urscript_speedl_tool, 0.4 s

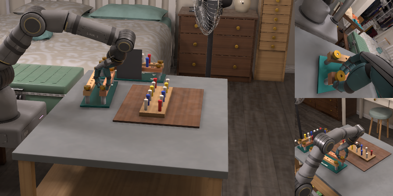R -151 581 1721, 0 100 1, -72 0 69, 28, tips 13 19 104, 18 60 105, 3 59 105. Base. Camera 662, 1 34 94, 100 -2 0

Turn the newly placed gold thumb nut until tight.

speedl(in_tool([0.000, 0.005, 0.000, -0.01, -0.01, 1.33]), a=5)
rq_move(199)
set_thumb([-0.001, 0.012, 0.000])
set_index([0.000, -0.009, 0.000])
set_middle([0.000, -0.013, 0.000])
set_base([0.000, 0.000, 0.000])
